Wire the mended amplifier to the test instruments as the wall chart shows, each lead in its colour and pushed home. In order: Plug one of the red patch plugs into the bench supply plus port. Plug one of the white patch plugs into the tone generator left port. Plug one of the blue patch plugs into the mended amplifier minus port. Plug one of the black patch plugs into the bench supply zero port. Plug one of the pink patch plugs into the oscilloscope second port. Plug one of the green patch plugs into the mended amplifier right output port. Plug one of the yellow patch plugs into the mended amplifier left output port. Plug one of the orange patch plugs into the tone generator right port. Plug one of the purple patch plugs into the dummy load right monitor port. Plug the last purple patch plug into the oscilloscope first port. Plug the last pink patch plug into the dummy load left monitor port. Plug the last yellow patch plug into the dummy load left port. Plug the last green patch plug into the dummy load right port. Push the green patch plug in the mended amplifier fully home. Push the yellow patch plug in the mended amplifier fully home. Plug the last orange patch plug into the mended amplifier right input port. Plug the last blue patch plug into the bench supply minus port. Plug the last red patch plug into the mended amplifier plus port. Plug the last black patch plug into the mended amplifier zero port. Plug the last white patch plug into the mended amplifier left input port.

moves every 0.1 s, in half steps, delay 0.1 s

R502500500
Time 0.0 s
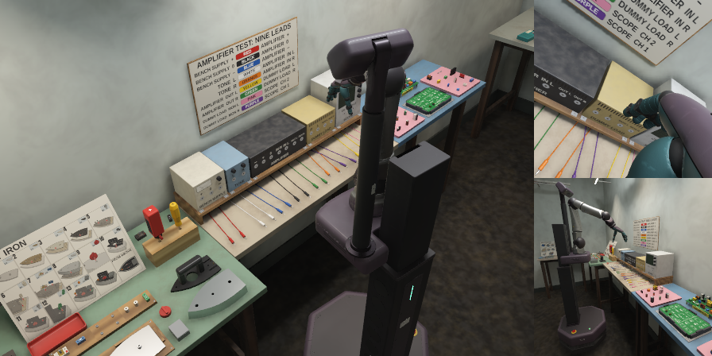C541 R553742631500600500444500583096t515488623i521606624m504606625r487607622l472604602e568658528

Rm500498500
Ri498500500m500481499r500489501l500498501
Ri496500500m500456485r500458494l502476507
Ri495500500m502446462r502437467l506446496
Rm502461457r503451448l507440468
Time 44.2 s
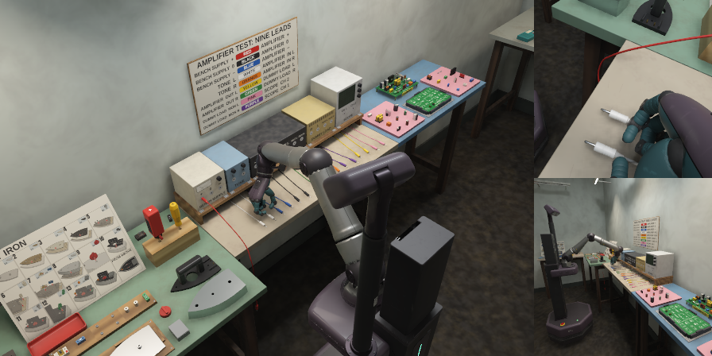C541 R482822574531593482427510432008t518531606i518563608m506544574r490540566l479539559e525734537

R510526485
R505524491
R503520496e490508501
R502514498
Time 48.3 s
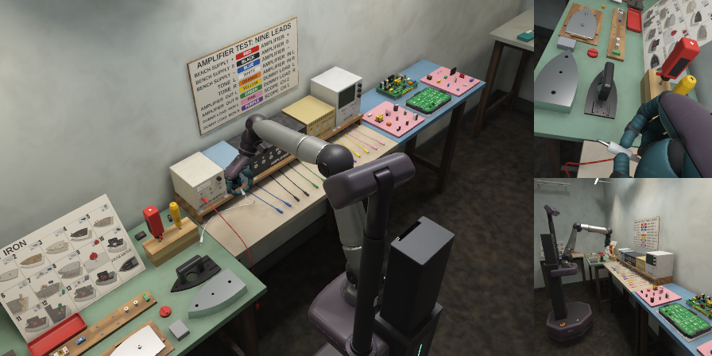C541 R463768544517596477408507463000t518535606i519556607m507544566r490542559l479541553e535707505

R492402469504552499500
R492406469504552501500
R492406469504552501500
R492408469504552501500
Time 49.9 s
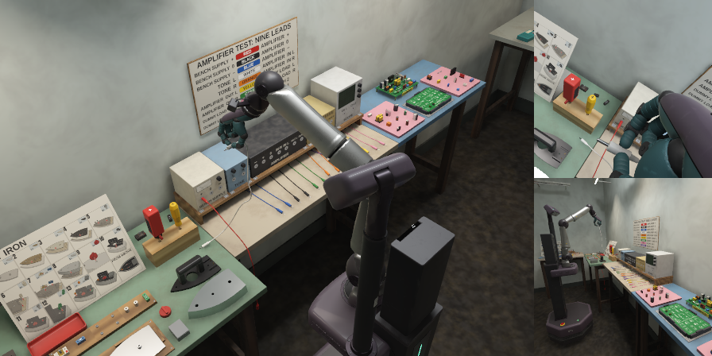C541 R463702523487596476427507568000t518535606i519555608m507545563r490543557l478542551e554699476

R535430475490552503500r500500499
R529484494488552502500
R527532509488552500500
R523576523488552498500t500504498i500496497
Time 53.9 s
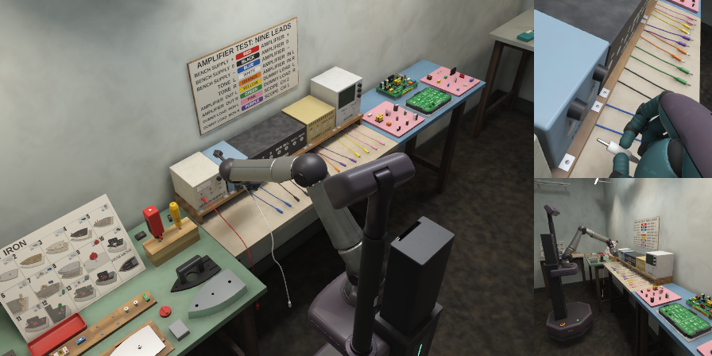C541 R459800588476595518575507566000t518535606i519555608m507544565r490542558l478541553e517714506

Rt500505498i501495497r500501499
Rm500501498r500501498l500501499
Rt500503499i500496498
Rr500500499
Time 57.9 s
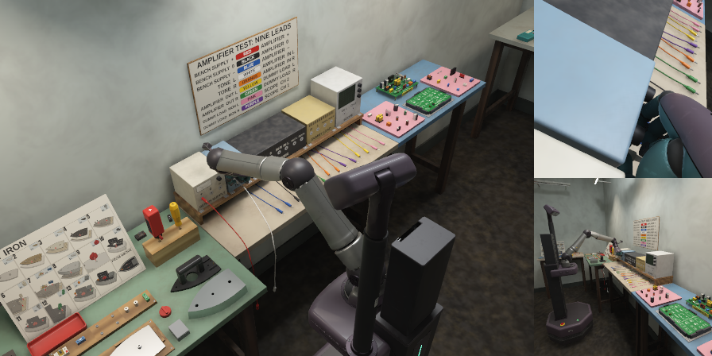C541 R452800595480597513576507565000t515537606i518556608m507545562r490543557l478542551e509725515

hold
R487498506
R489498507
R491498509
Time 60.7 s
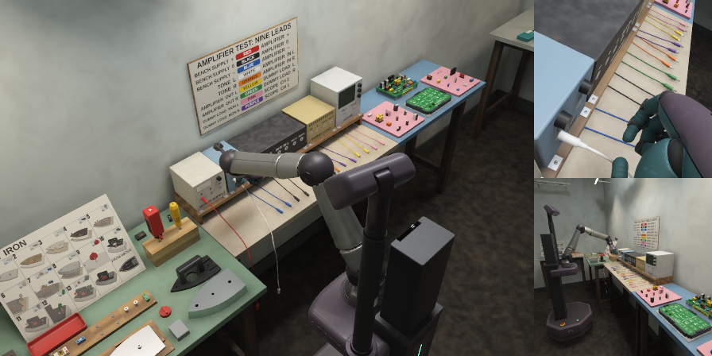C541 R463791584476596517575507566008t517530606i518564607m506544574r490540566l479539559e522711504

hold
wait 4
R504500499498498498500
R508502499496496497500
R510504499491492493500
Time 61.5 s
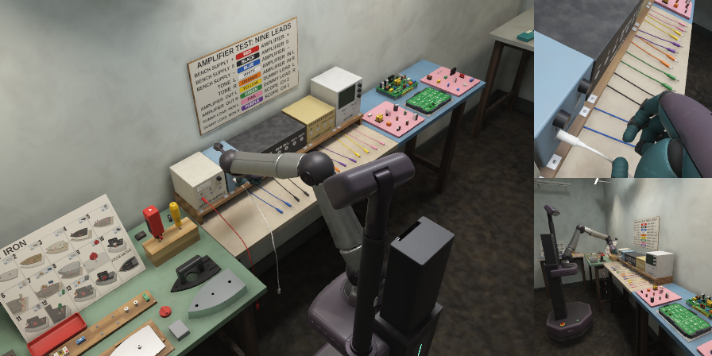C541 R463791584477596516574507566008t517530606i518564607m506544574r490540566l479539559e522711503

R514506498489490489500
R516508498484486488500
R520512497482484484500
R522514497478480483500e496506513
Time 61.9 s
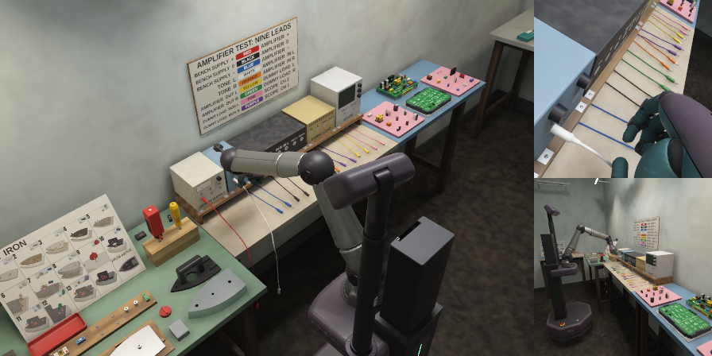C541 R465793583481598509571507570008t517530606i518564607m506544574r490540566l479539559e522712505

R524514497473476481500e494508513
R526514495471472482500e496508515
R529512494467468480500e498508518
R531514492463464481500e501510520
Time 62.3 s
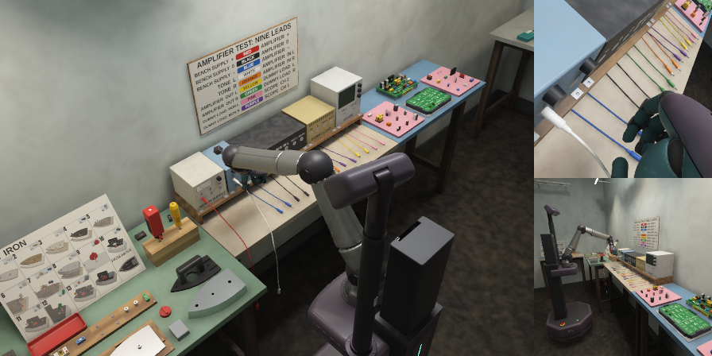C541 R468795582491599493562511577008t517530606i518564607m506544574r490540566l479539559e522713507

R533512490459460481500e499512522
R535512489457456481500e501512524
R535510487454452484500e501512526
R535508487452448486500e502514528
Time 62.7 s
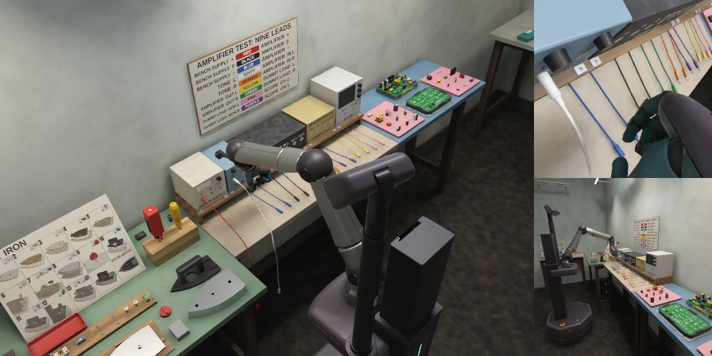C541 R475797579508595469544525587008t517530606i518564607m506544574r490540566l479539559e522714511

R537506487448444491500e504514530
R537502487447440495500e504516530
R537500487447436499500e506516531
R537496489446434503500e506516531
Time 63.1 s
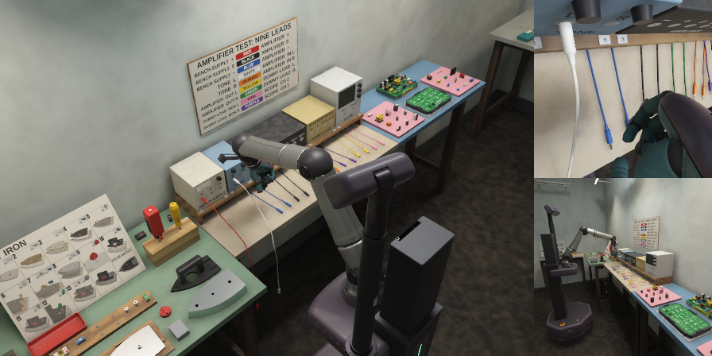C541 R480798577523584451522545587008t517530606i518564607m506544574r490540566l479539559e522716514

R535494491446432507500e506518533
R535490493447430511500e508518533
R536490495448426517500e509518535
R536488497449426523500e510518533
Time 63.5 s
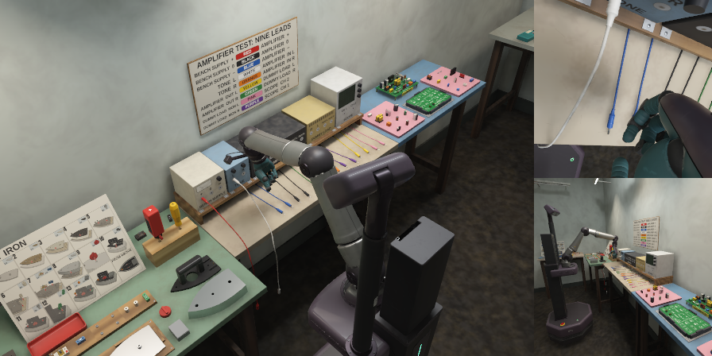C541 R486796575541569441490568573008t517530606i518564607m506544574r490540566l479539559e523718519

R536488501451424527500e512518533
R535488506454424532500e512520533
R534488510458424536500e514520532
R532488512461426539500e514520532
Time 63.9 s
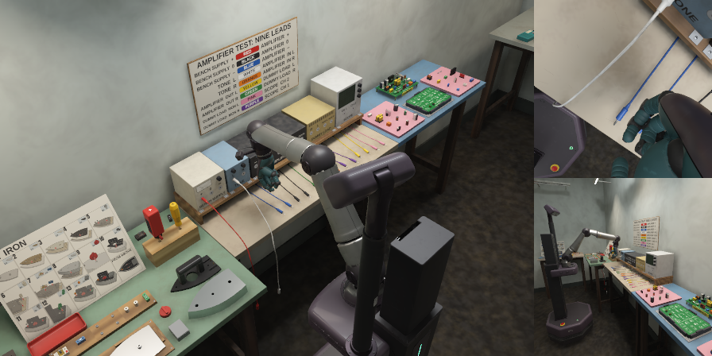C541 R492794576556561443456580541008t517530606i518564607m506544574r490540566l479539559e525721524

R532488512465428541500e514520530
R530488514467430545500e514518528
R528490516472432546500e516518528
R525490519476434548500e516518528
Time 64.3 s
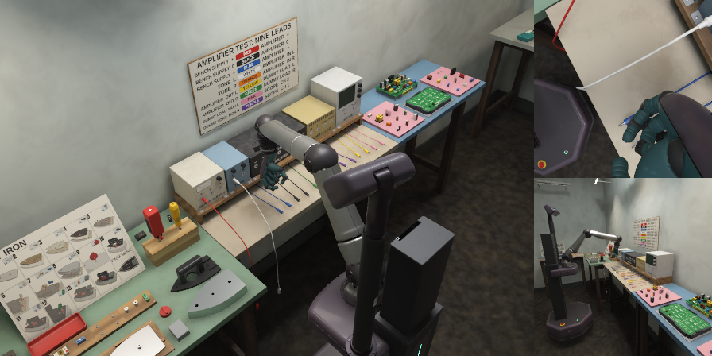C541 R496793578562564455430571503008t517530606i518564607m506544574r490540566l479539559e528724528

R525492519478436549500e516518526
R520492518482440549500e515518524
R520494518484444548500e513516523
R516494518488450546500e513516521
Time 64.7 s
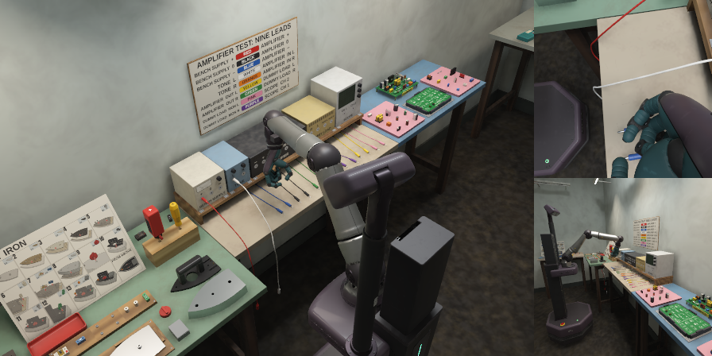C541 R500792582556576469418546466008t517530606i518564607m506544574r490540566l479539559e531727533

R516496516490454544500e513514521
R512496517493458539500e512514519
R512496515495462537500e512512517
R510496513496466533500e510512515
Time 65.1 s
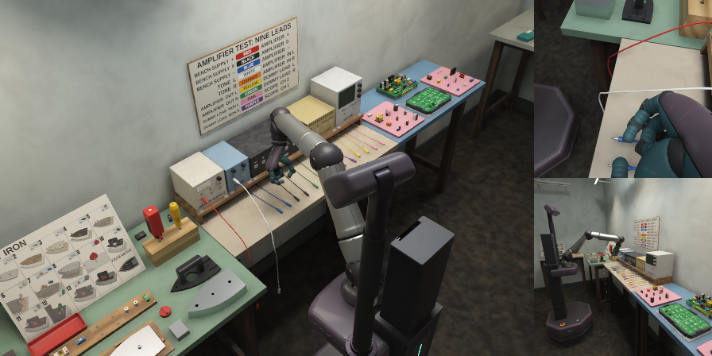C541 R501792585546586476420528447008t517530606i518564607m506544574r490540566l479539559e532728535

R507496509498472531500e507510511
R507498507497476525500e507510511
R507498507499482520500e505508509
R505498505500486514500
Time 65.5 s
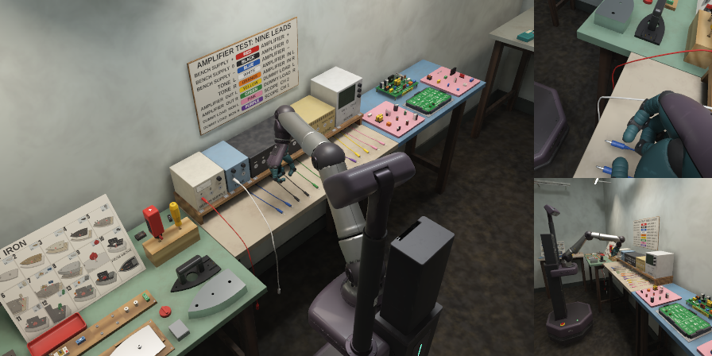C541 R502792587535592481426515434008t517530606i518564607m506544574r490540566l479539559e534729537

R502498502499492510500
R502498500
hold
hold
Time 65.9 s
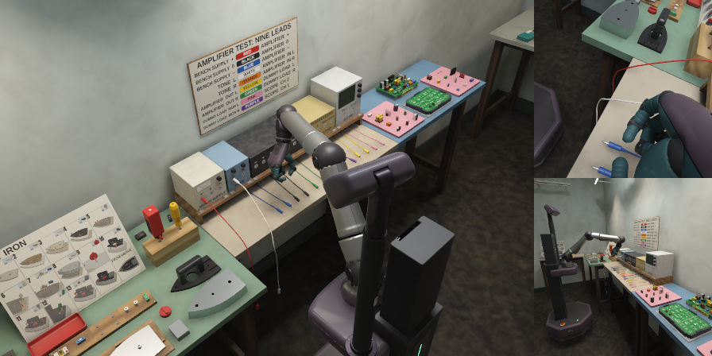C541 R502792588531593482428510431008t517530606i518564607m506544574r490540566l479539559e535730538

hold
R495534507
R488570514
R482600518
R481612521
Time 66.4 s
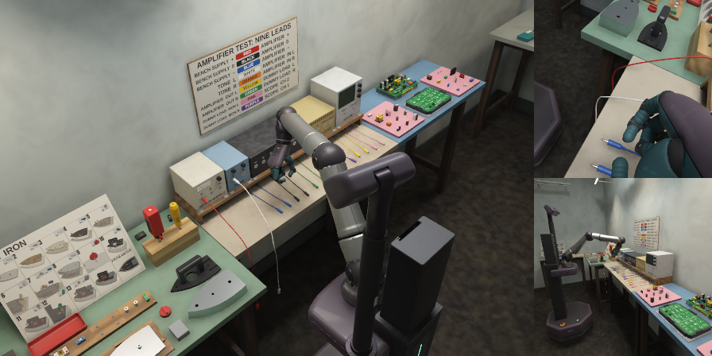C541 R501798589531593482428510431008t517530606i518564607m506544574r490540566l479539559e533734540

R481614521
R482610520
R486580514
R493546507
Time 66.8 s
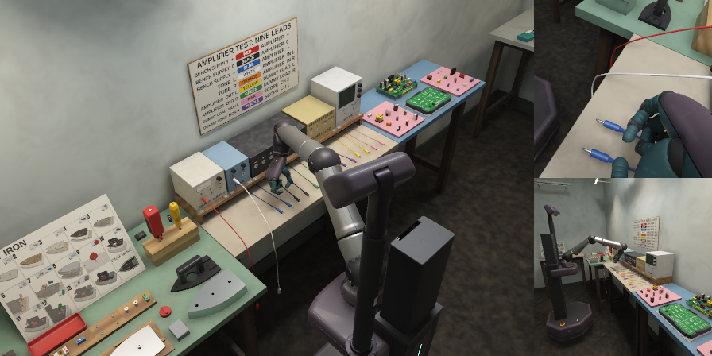C541 R498813592531593481428510431008t517530606i518564607m506544574r490540566l479539559e531741545

hold
hold
hold
hold
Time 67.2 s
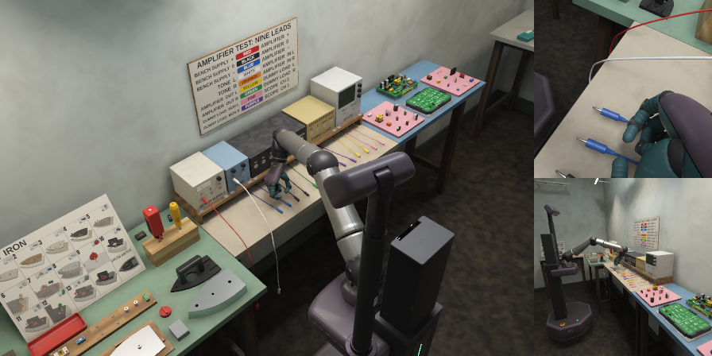C541 R497819593531593482428510431008t517530606i518564607m506544574r490540566l479539559e530744547

R512510484500498500500
R520522469500496500500
R524530465
R520532469500496500500
R512532482
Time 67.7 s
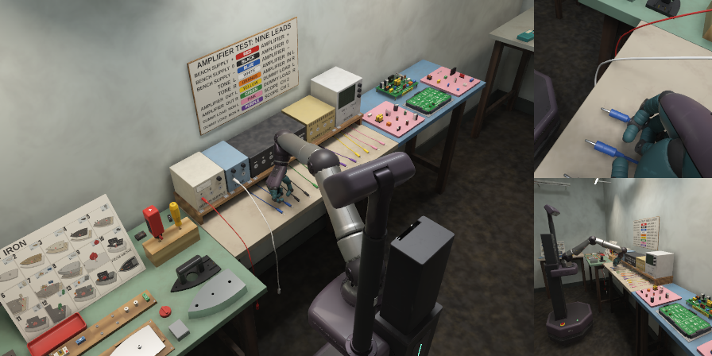C541 R500823590531593482430510430008t517530606i518564607m506544574r490540566l479539559e532741545

R507528491
R503520496
hold
hold
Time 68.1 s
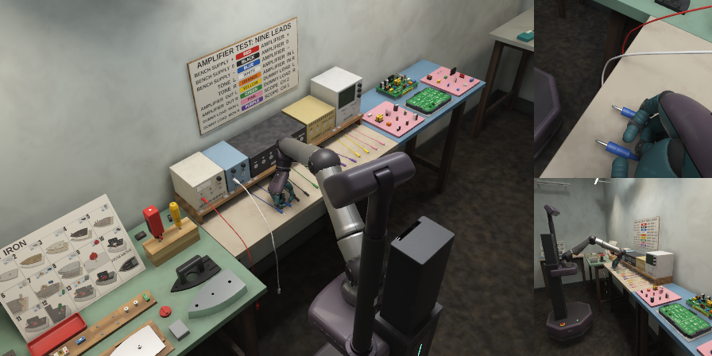C541 R501827588531593482430510429008t517530606i518564607m506544574r490540566l479539559e532741545

hold
Rt500504500i500496501
hold
Ri500495500
Rt500502500i501495500
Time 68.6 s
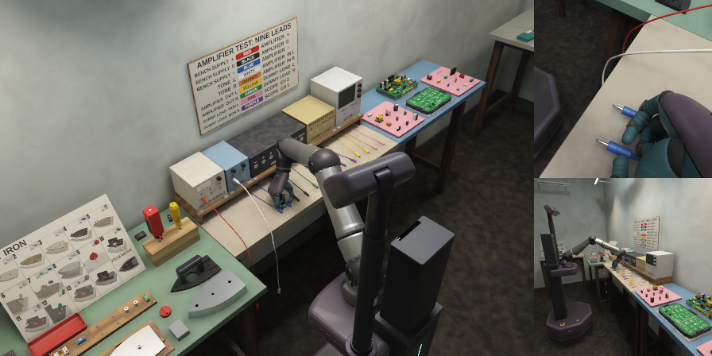C541 R501827588531593482430510429004t517533607i518561608m506544574r490540566l479539559e532741545

Rt500502500i501495500
Rt500497500i501495500
Rt500499499i500499499
Rt500503498i500498498m500500498r500500498l500500499
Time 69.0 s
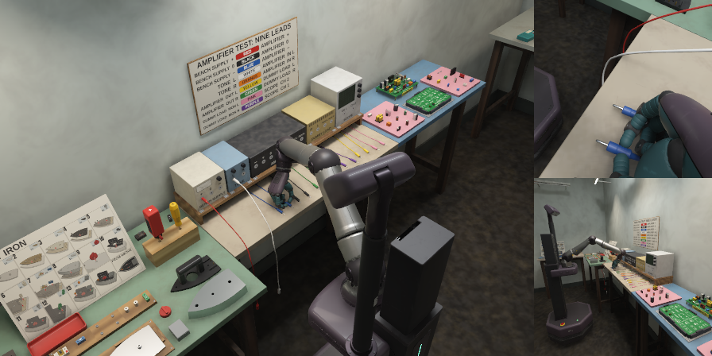C541 R501827588531593483430510429001t517534607i519556608m506544574r490540566l479539559e532741545

Rt501507496i500497497m500500497r500500497l501500497
Rt501506497m500500497r500500497
Rt501506498i501495498m500500497r500500497l501501497
Rt500503500i500496499m500500497r500500497
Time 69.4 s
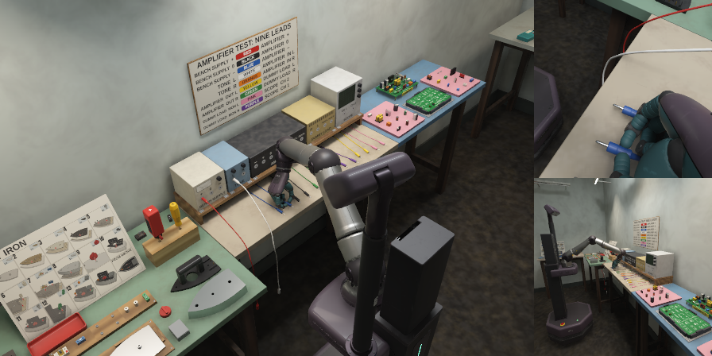C541 R501827588531593483430510429000t518535605i519556607m507544571r490540563l479539556e532741545

Rt500501500i500498499m500500497r500500497l500500498
Rm500500497l500500498
Rr500501498l500501499
Rt500502499
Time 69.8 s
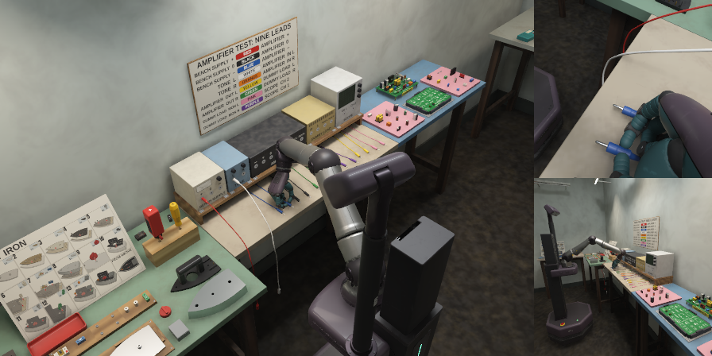C541 R501827588531593483430510429000t518535606i519556608m507544567r490540560l479540554e532741545

hold
R498488496
R493466491
R483442480500500502500e493468475
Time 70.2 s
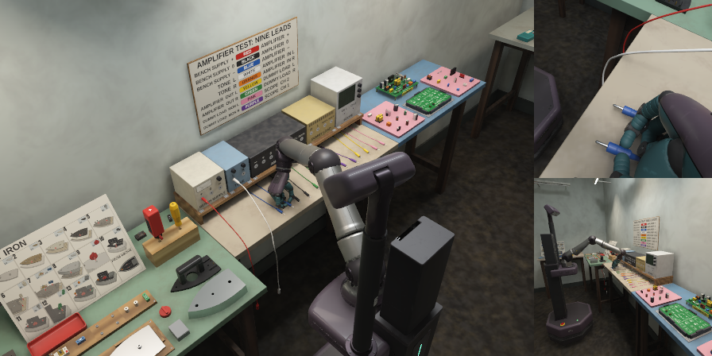C541 R501827588531593482430510429000t518535606i519556608m507544567r490541559l479541554e532741545

R472422467501500504500
R458410453501500506500
R446400440499500506500
R441392435499502506500
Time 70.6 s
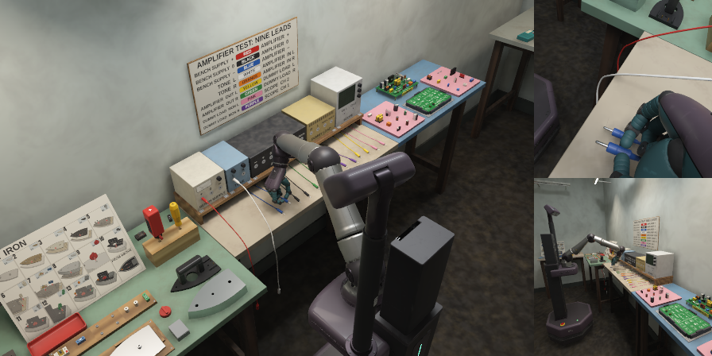C541 R497817584530594483430509429000t518535606i519556608m507544567r490541559l479541554e531735540

R443386435499506506500
R456378439501514506500
R469370446501524506500
R482364452502532504500
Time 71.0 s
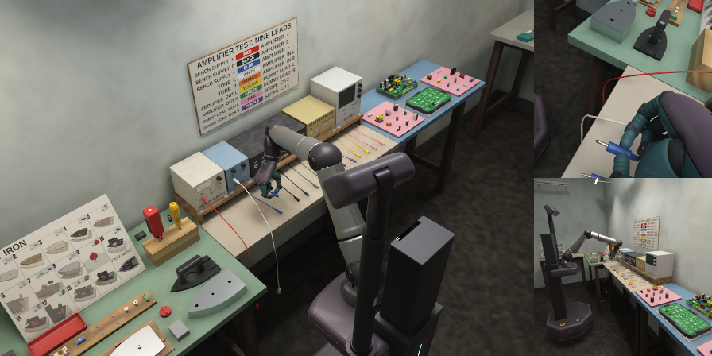C541 R487797574526595482427507432000t518535606i519556608m507544567r490541559l479541554e532722529

R492362457504540503500
R499366462504544501500
R501372464504548501500
R500382466504550501500
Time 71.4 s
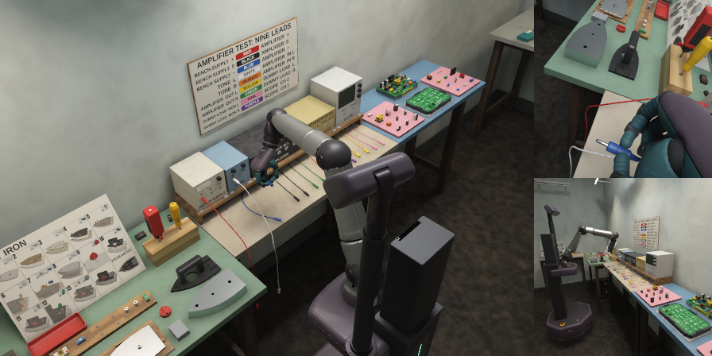C541 R485779567521596480416507446000t518535606i519556608m507544567r490541559l479541554e537714519

R498392466504550501500
R496402466504550499500
R494408469504552499500
R492410469504552499500
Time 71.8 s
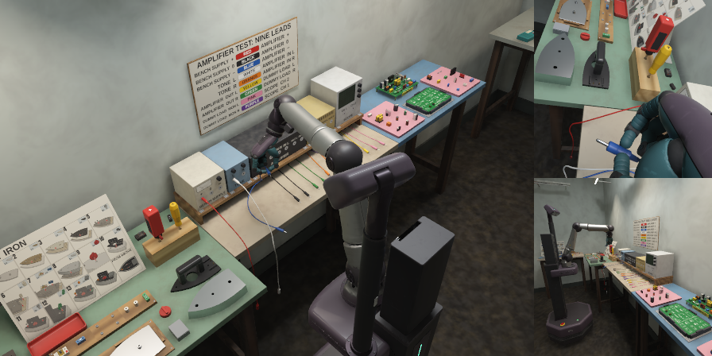C541 R485761562515596477405508471000t518535606i519556608m507544567r490541559l479541554e542706507

R492410469504552501500
R492410469504552501500
R492410467504552501500
R492410467504552501500
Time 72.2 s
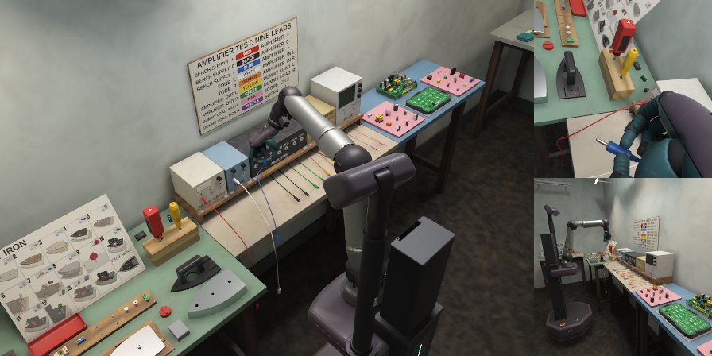C541 R483747558508597476400508499000t518535606i519556608m507544567r490541559l479541554e546702496

R492410467504554501500i500497499r499501500
R496408466504554501500
R500402466502552502500
R507394463500552502500
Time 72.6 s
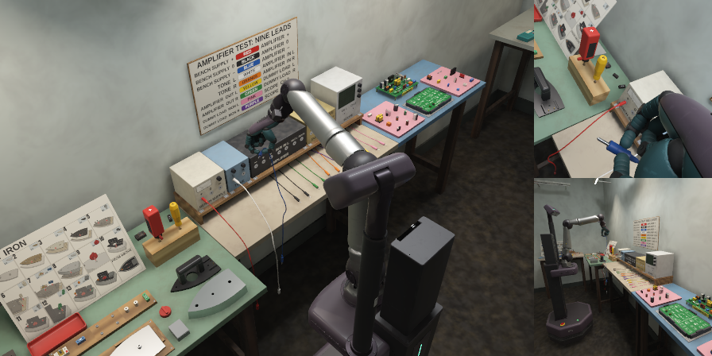C541 R481734553501597477404508528000t518535606i519556608m507544567r490541559l479541554e550700485

R515384462498552502500i501497498
R523376459494552503500t501503500i501496498
R531370456493552505500t501504499m500500499r500501499l500500499
R534366455493552505500i501495497m500501498r500501498
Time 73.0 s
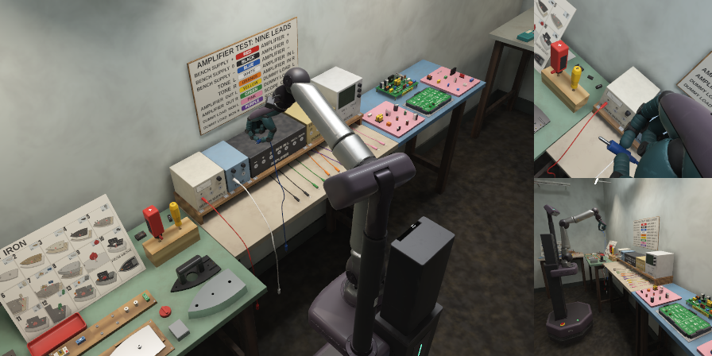C541 R482714546492597477417507556000t518535606i519555608m507544567r490541559l479541554e555699477

R536368455493552505500t500505498m500501498r500501498l500500498
R537386461491552505500t500506497i501494496m500501498r500501498
R535416471490552503500m500500498r500501498l500501499
R530464486488550502500
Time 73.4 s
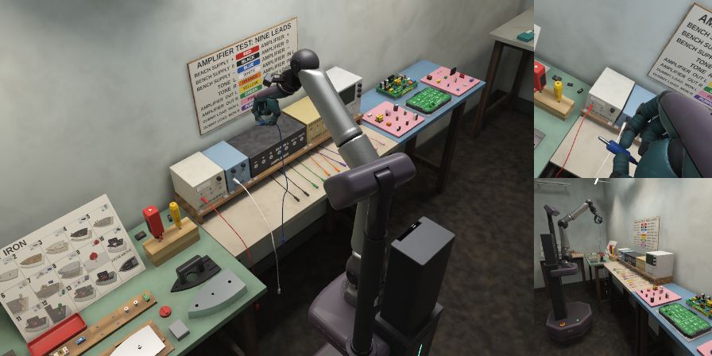C541 R487696540484596476434507574000t518535607i519555608m507545564r490543557l478541552e555699476

R525516503488550500500
R520562518488550498500t501504498i501496497
R518596528487550496500t500502499i500497498m500500501r500499501l501499500
R519616534489550495500t500503499m500500502l501499501
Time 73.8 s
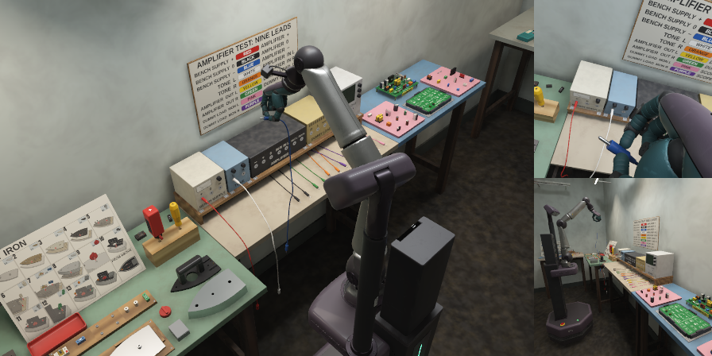C541 R490695539477594475456512589000t518535606i519555608m507545563r490543556l478542551e557699473

R517626538491552495500i501496498
R518630544494552497500t500504498
R518632548496552497500t500505498i501495498m500500499
R519632552498552498500i501495497r500501499l500501499
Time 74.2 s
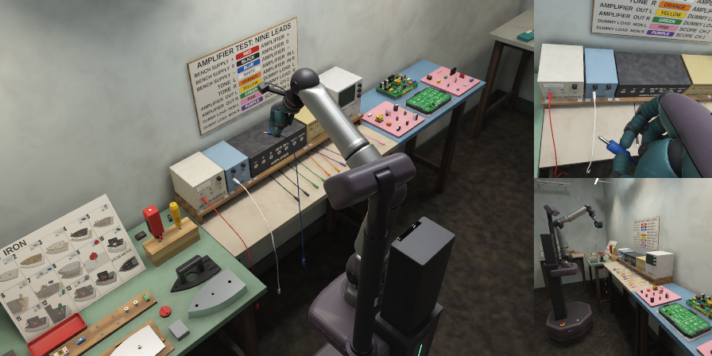C541 R493716546472593478486519597000t518535606i519555608m507545565r490542557l479541552e562699466

R517632556502552498500t501506497i501494496
R518630558504552499500m500500499
R516630560506552499500t501507497i501493496
R514628561506552499500r500500499
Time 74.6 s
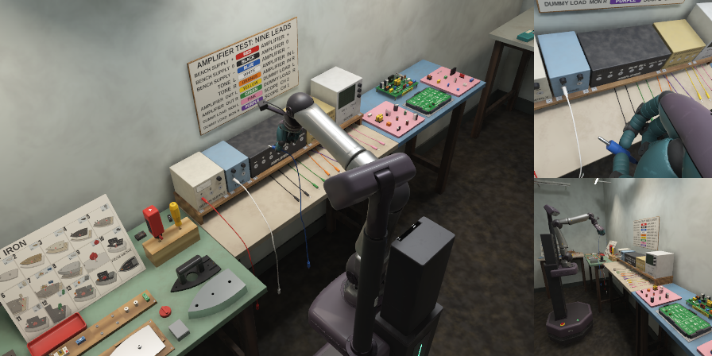C541 R495734554468593485511520597000t518535607i519555608m507545563r490543557l478542551e562699465

R508628561508552499500
R504628562510552499500
R498626563510552501500
R492624564512548500500
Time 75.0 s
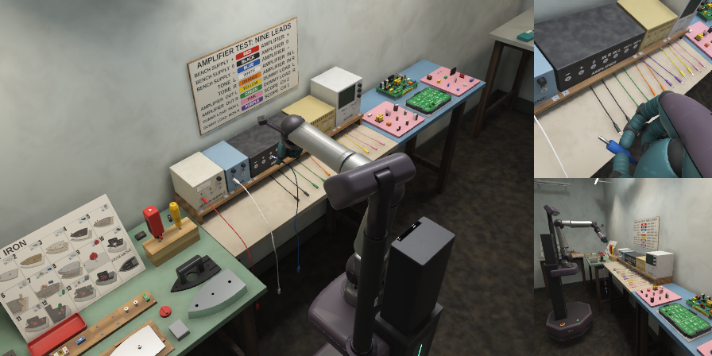C541 R496754565466594497538516591000t518535607i519555608m507545563r490543556l478542551e559699469

R486620562512546500500
R480614563514540500500
R474608564514534502500
R470604564514528502500
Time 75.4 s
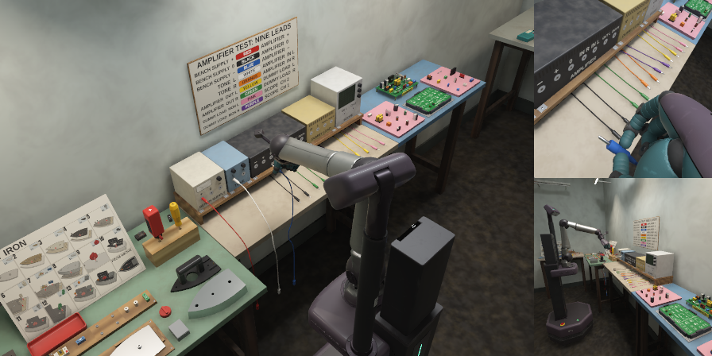C541 R494773575467594512559511580000t518535607i519555608m507545563r490543556l478542551e552699481

R464598565512524502500
R460590568510522503500
R459580570506518503500t500506497i500494497
R468568577504514503500t500504498i500496498
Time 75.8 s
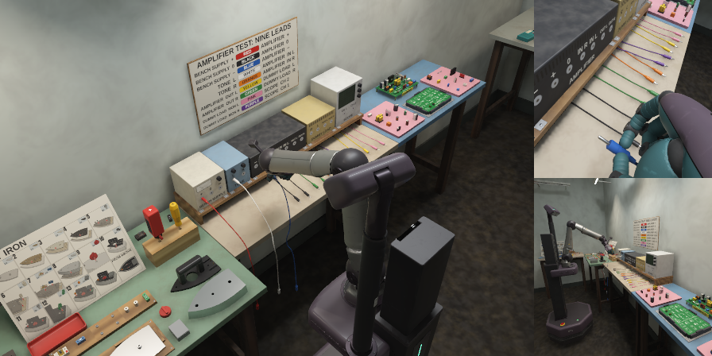C541 R488789586468592522570507571000t518535607i519555608m507545563r490543556l478542551e542702495

R482556581502510504500t500503498i501497498m500500501r500500501l500499501
R495540571i501496498m500500502r500499502
R502522548t500503499m500500503l501499502
Ri500497498r500499502
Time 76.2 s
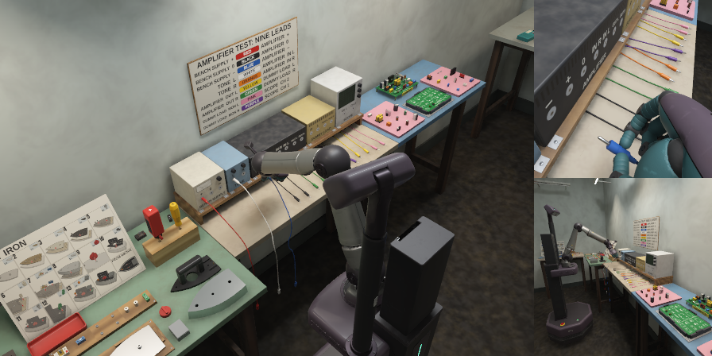C541 R484799598469591526575507566000t518535606i519555608m507545564r490543557l478541552e533708506

hold
hold
hold
R500500502498500498500
